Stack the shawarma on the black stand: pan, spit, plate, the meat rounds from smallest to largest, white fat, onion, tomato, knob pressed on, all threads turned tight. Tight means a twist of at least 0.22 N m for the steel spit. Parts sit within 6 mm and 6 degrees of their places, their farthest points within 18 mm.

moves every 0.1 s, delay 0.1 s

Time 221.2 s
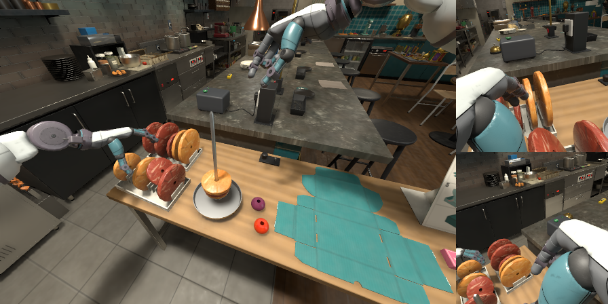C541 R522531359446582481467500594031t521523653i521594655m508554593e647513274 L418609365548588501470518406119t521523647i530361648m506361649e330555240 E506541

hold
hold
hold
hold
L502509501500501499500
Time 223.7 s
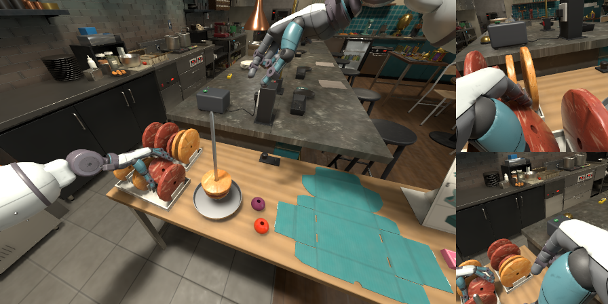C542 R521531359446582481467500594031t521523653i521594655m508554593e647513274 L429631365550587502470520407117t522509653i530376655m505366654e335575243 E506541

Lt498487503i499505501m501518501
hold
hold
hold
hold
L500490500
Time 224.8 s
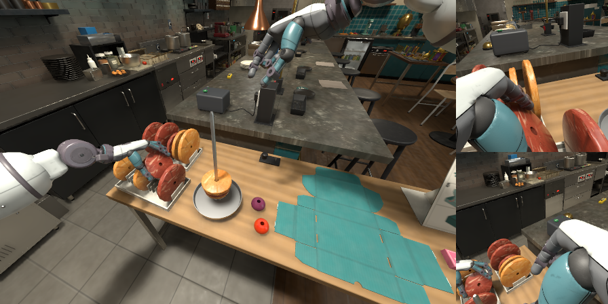C542 R521531359446582481467500594031t521523653i521594655m508554593e648513274 L429619366550587502470520407109t521506654i530382657m504370654e333570244 E506541

L500446517500501496500
L504448518499502494500e507508519
L508448517498503493500
L512448515497504493500
L516448513496504492500
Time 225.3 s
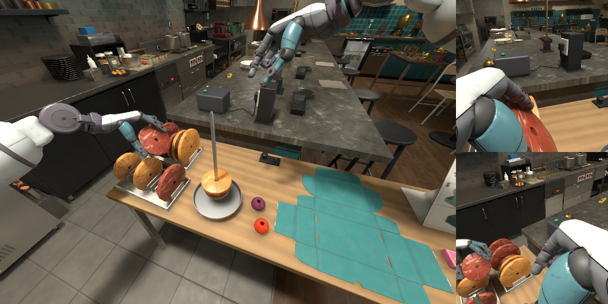C542 R521531359446582481467500594031t521523653i521594655m508554593e647513274 L431590374557582498468520407109t520506654i530382657m505371654e337573254 E506541

L519449511496504492500
L522451508496505491500t500489502i499499500
L525452506495506491500
L528454502494507490500e520504535
L530455499494507490500e520502533
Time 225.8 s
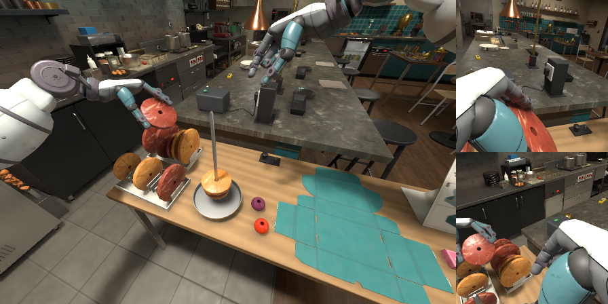C542 R521531359446582481467500594031t521523653i521594655m508554593e647513274 L441566378567573488463518409109t520506654i530382657m505370654e345578269 E506541

L532457495493508489500e520503531
L535460491492508489500
L537465488491509489500
L539469483491509488500
L541476477490509488500
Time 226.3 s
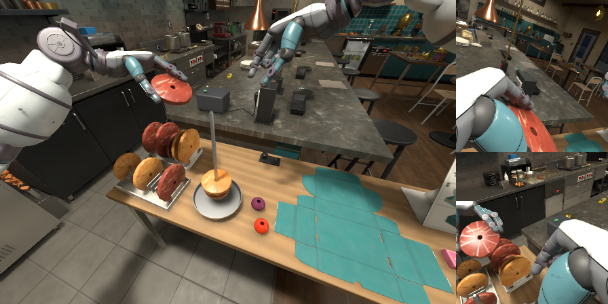C542 R521531359446582481467500594031t521523653i521594655m508554593e647513274 L458544374576557468453513413109t520506654i530382657m505370654e356579286 E506541

L541483472489510488500
L540494467489510489500e514517506
L537504464489509490500
L532514463491507492500t501489502i499498499
L527521466492506493500
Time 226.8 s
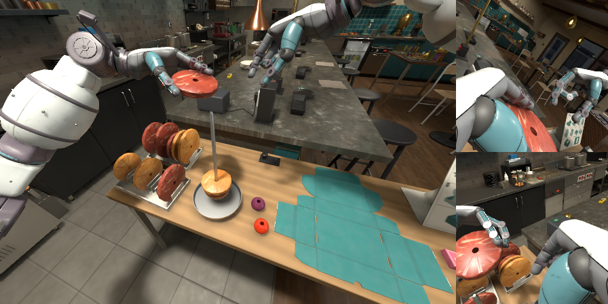C542 R521531359446582481467500594031t521523653i521594655m508554593e647513274 L479537358577534447441507419109t520506654i530382657m505370654e364587291 E506541

L519521475495504496500
L513516484497502498500
L507509493
hold
hold
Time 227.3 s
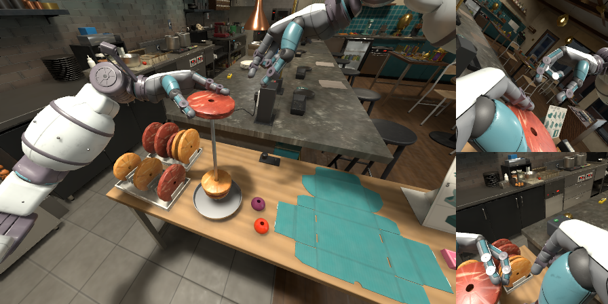C542 R521531359446582481467500594031t521523653i521594655m508554593e647513274 L489545346576524440437505423108t520506654i530384657m505371654e366596287 E506541

hold
hold
hold
L500499499
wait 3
L498502501498500496500
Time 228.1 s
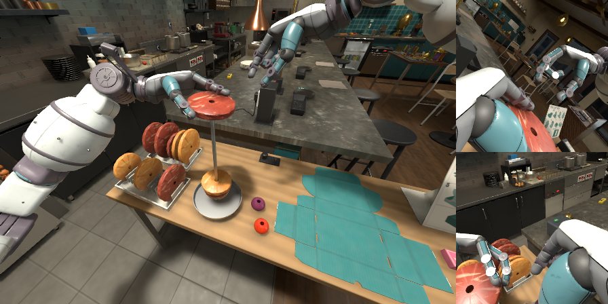C542 R521531359446582481467500594031t521523653i521594655m508554593e647513274 L489545346576524440437505423108t520506654i530384657m505371654e366596287 E506541

L497505502496500493500
L497508502496500493500
L498508501497500495500
L500510500498500497500
L501511499
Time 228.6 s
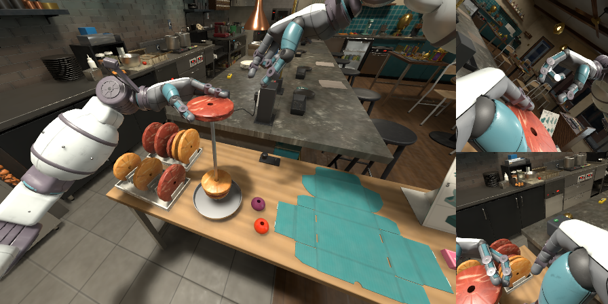C542 R521532359446582481467500594031t521523653i521594655m508554593e648513273 L488548346578514439437506422108t520506654i530384657m505371654e367602283 E506541

L500512499t502489503e499504495
L500512500e498503495
L500513500t498489502i498496499m501515501
L500513500t497491501i498497499m501511501
L500510500t498497501i499499500m500504501
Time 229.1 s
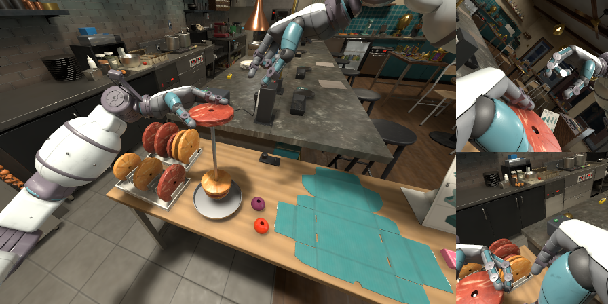C541 R521531359446582481467500594031t521523653i521594655m508554593e647513274 L487553346578513439438507422108t525506654i531382657m505371654e367604281 E506541

Lt499501500i500501500m501500500
L500503501t499501500i500499500m500499500
Lt499500500
Li499499500m500500499
Lt498501500i499497499m500498499
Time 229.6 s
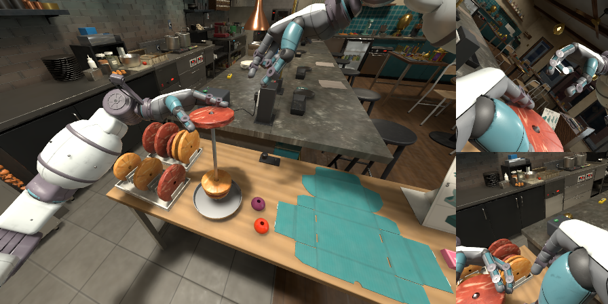C542 R521531359446582481467500594031t521523653i521594655m508554593e648513274 L487555346578513439437507422114t526510653i531381657m505368654e367605280 E506541

Lt497508496i499489495m501494496
L501501500t496513492i498478490m501491494
Lt495517490i498476487m500492495
Lt496516490i499484491m500497498
Lt498508496i500497499
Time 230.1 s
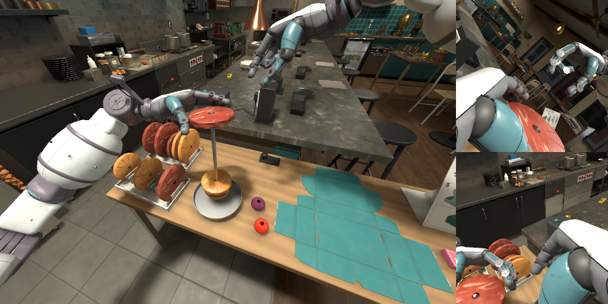C542 R521531359446582481467500594031t521523653i521594655m508554593e647513274 L488555346578513439437507422119t521527644i529359646m506359648e367605280 E506541

Lt501498501i501503503
Lt504495503
Lt504494503
Li500501500
R492502497t500504500i500496500 L495500504t500498501
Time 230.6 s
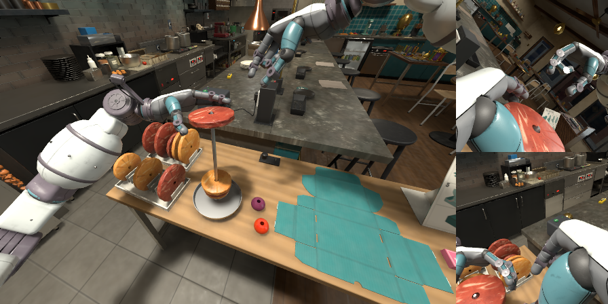C542 R521531359446582481467500594031t521523653i521594655m508554593e647513274 L488555346578513439437507422119t524526645i530360648m506359648e367605280 E506541

R480505493t500505500i500495500 L487500510t498500500i500499499m500498499
R466509488t500501500i500499500 L474500519501500503500t498502498i500497498
R456512486t501505499i501495499m500500499e484489516 L463501526503499507500m500498499
R450514483t500501500i500498500m500501500e480486519 L455502528505498512500
R449515482t500503500i500497500m500500499e477486521 L452506524506497517500
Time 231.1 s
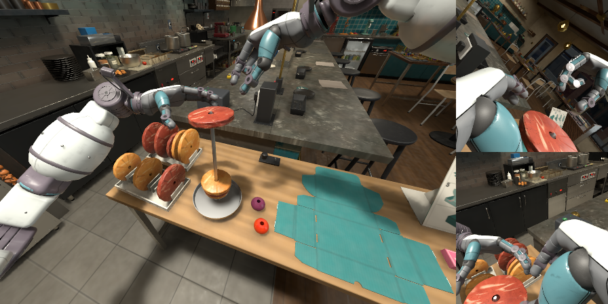C542 R507535354446582481467500594023t521528653i522589654m508554592e643510278 L476555355577520440438505422119t522526644i530357646m506357647e365602281 E506541

R458519485t501508499i501492499m500500497e481493519 L452509519507497519500
R473527489t500502500i500498500m500500501e487500514 L453514515507497519500
R488528495t500497500i500502500 L453518513507497519500
R497525498m500500502 L454520511508497519500
R500526500 L454522509509498519500
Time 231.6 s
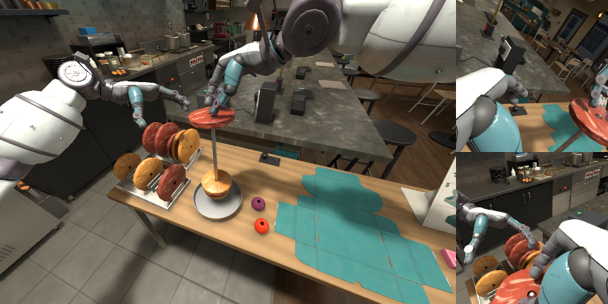C542 R491548348446582481467500594021t522529653i523587654m508554593e635509287 L448565365567554449443494418119t522526644i530357645m506357647e353584278 E506541

R500533500e502513503 L453524508509498519500
R500542500t497498501i499502501e502516504 L453526508509498519500e482479484
R501547501e501519505 L453528507510499518500
R501550501e501522506 L454528507511499518500
R501551500t495497500i498502500e501524506 L455529508511499518500
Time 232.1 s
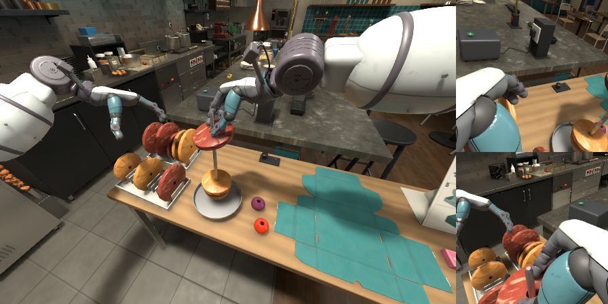C541 R491565349445582481467500594021t524529653i523587655m508554593e636515289 L425578369549578461447491416119t522526644i530357645m506357647e345576272 E506541

R501551500i498503500e500525506 L456530508511498518500e492492490
R501552501e500527506 L457531507512498517500e486487477
R501550501t495496500e499527506 L458531507513498516500e484482473
R501550500t495497500e499528505 L458531506513498516500e485482474
R501550500t495497500i499503500e499530505 L461532507512498516500e488485477
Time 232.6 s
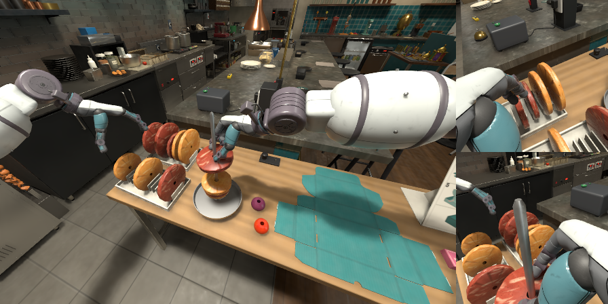C542 R491588349445582481467500594022t522528653i522587655m508554593e636528292 L401595373524595480452494412119t522526644i530357645m506357647e338569260 E506541

R501551501e497531505 L464532508513498516500
R502545502e499527503 L472530507512498514500
R502538501t496496500i498504501 L482526504509498511500
R502529501t496494500i498506501 L491517502505499507500
R501521501t497494500i498506500
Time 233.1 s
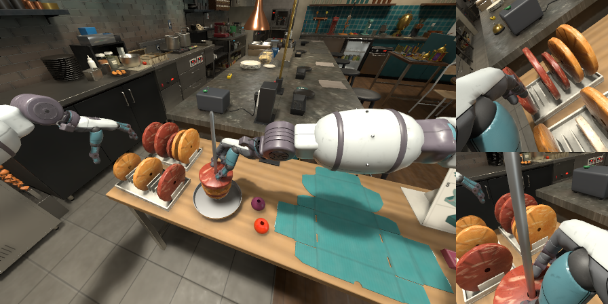C541 R491609348446582481467500594024t520527653i522589655m508554593e635541293 L386610377501600499456500410119t522526644i530357645m506357647e333562250 E506541

R501514501t498495500i498505500
hold
Rt499497500
Ri499502500
Rt500497500
R506496502t501496500i499504499 L501507501
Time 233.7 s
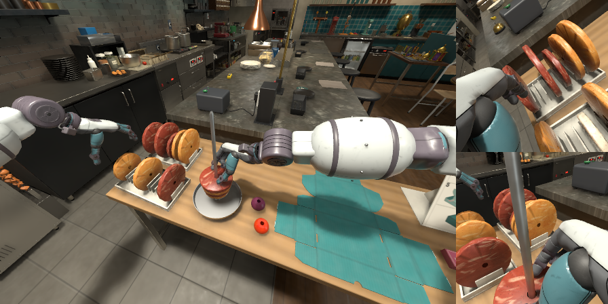C542 R491613348446582481467500594030t519523653i521593655m508554593e635545294 L385611377500600500456500410119t522526644i530357645m506357647e333561249 E506541

R513486505 L501516502
R521472508t501500501i499501500e513472487 L501525501
R527462510t501502500i500498500e515464483 L500530501
R531457511t501503500i500497500e517464479 L500533500
R533458511e517471477 L501534499
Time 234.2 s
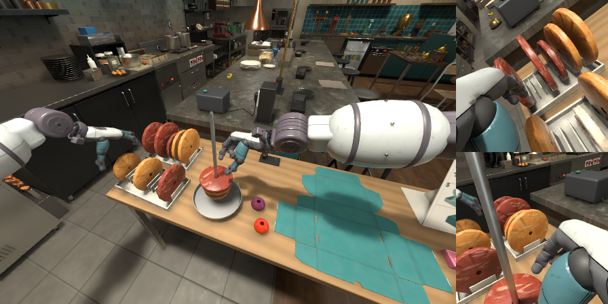C542 R500601352446582481467500595033t521521653i521595655m508554593e639535289 L385622378500600500456500410119t522526644i530357645m506357647e333564249 E506541

R533457512e516477477 L500530500
R532456512i500499500e515482478 L500526500
R529457510e513486480 L500522500e501506500
R525452509e510486482 L500513500m500501500e501504500
R519449507e507485486 L500508500t500497502i500504503m500504503
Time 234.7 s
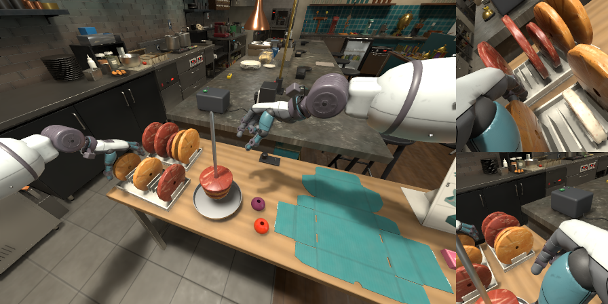C542 R517578357446582481467500595031t521523653i521594654m508554593e648524277 L385635378500600500456500410119t522526644i530357645m506357647e334569249 E506541

R512447504e504485490 Lt500494504i500507505m500508505
R506446503e500482494 L499501501t500491506i500510506m500510506
R502446501e497481497 Lt500491506i500511506m500511505
R500446501e495480499 L500501500i500511505m500511503
R499446501e495482500 Lt500495501i499503501m500501500
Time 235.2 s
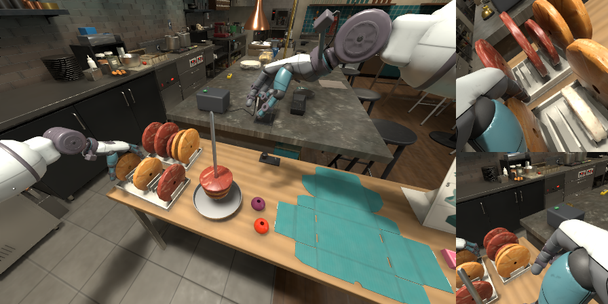C542 R521550359446582481467500595031t521523653i521594654m508554593e649515272 L386636378500600500456500410119t521521649i531367652m505367654e335570249 E506541

R499454500e495484500 Lt501488503i498504501m501502500
R500465500e496488500 Lt501483503i498505500m501505500
R500479500e497492500 Lt500484503i499504500m501508500
Lt501483504i499503501m501511502
Lm501513502
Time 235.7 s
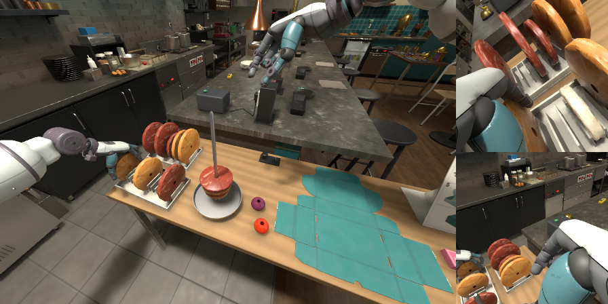C541 R521531359446582481467500594031t521523653i521594654m508554593e647507272 L386637377500600500456500410119t521512651i531378656m505367653e335570249 E506541

R500501501
Lm501512502
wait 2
L500494501
L500485501
L500472502
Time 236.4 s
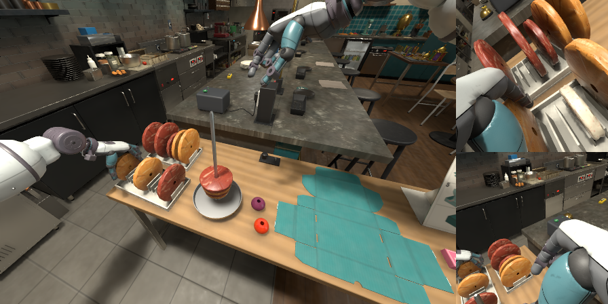C542 R521531359446582481467500594031t521523653i521594654m508554593e647507272 L386636377500600499456499410117t521511652i531378656m505367654e335570249 E506541

L501461500i498500500m501514502
L503451498498498495500
L506447496495498489500t501486504i498506501m502520502
L510447495493498485500t499483504
L515450494492498485500
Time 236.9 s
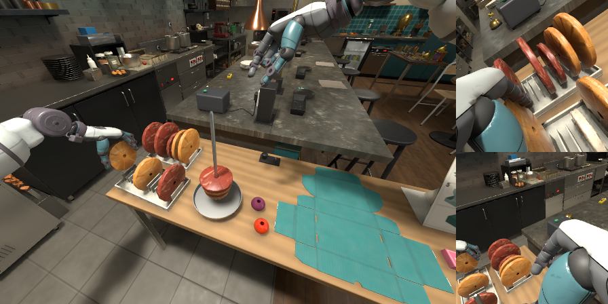C542 R521531359446582481467500594031t521523653i521594654m508554593e647507272 L387616377507600497457500410117t523511652i530379656m505368654e333564249 E506541

L520451493492498486500t498481504i499501500m502516501
L524451492492498486500
L527453491492498486500e503499509
L529455490492498486500e503499509
L531457490493498486500t497484503e503501509
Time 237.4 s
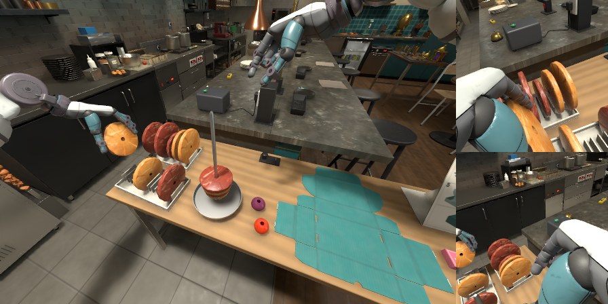C542 R521531359446582481467500594031t521523653i521594654m508554593e647507271 L399591372532593484460498408115t523509653i530380656m505366653e334563253 E506541

L533460490493498485500e504504510
L535461491493498485500e505505511
L536462491493498485500e505505511
L537464490493498485500e505506510
L539466490493498484500e505507509
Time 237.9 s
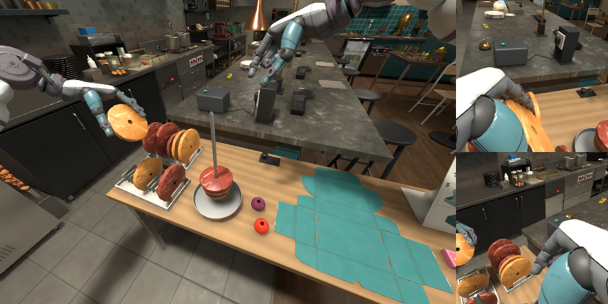C542 R521531359446582481467500594031t521523653i521594654m508554593e647507271 L417569367555580475463496407115t521508653i530380656m505366653e336564258 E506541

L541468490493498483500
L542471490493498483500
L543473490494498482500
L543474489494498482500
L543477489494499481500
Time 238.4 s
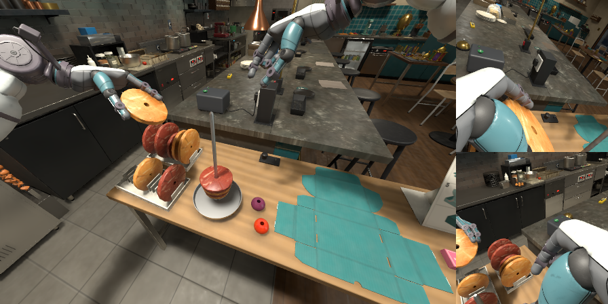C542 R521531359446582481467500594031t521523653i521594654m508554593e647507271 L442551361578555468465495406115t521508653i530380656m505366653e340571263 E506541

L543480489494499481500e507517506
L543484489495499481500e508519505
L542487488495499481500
L544492486495500481500
L546498485495500481500
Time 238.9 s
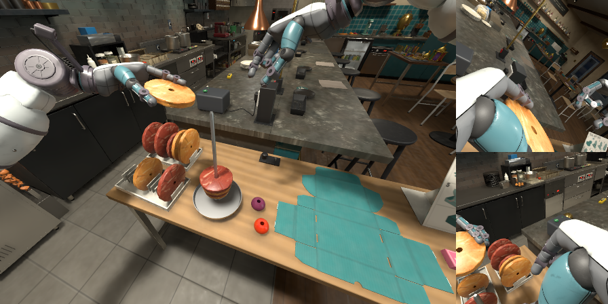C542 R521531359446582481467500594031t521523653i521594654m508554593e647507271 L463541355590527466465497406115t521508653i530380656m504366653e344579266 E506541

L546506484496500484500
L545514484498500488500e516528504
L538516486499500492500e513521503
L527514490e509513503
L514509495500500498500e505506502
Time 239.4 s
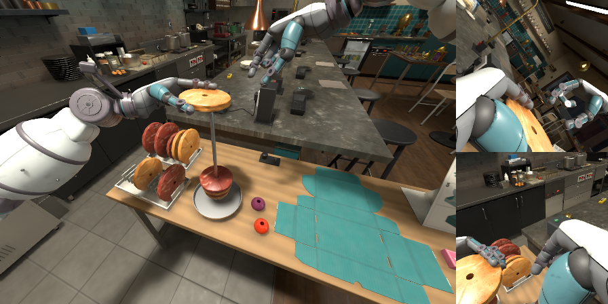C542 R521531359446582481467500594031t521523653i521594654m508554593e647507271 L487544346593501465465500407115t520508653i530380656m504366653e353595269 E506541

L505504498e501502501
L500500500500500500500
hold
hold
L499501499502500500500t500486503m503519502
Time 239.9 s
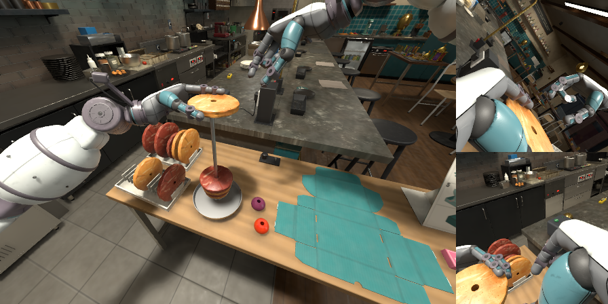C542 R521531359446582481467500594031t521523653i521594654m508554593e647507271 L489546346593500464464500407115t520508653i530380656m504366653e353595269 E506541

L496502497505500498500
L495505496505500498500
L496507497504500498500
L498508499
L500510500
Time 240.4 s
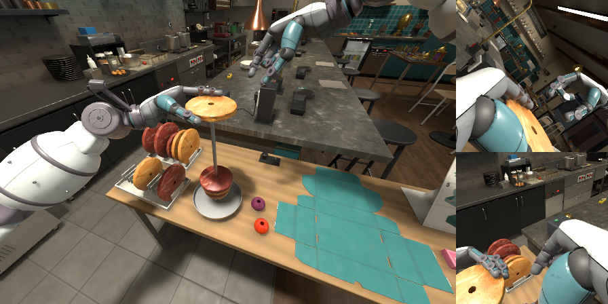C542 R521531359446582481467500594031t521523653i521594654m508554593e647507271 L488548345594500465465507407116t520510653i530380656m505366653e355601266 E506541

L500511500
L500511500
L500512500
L500512500t497486503
L500509500t499493502i499501500m501509502
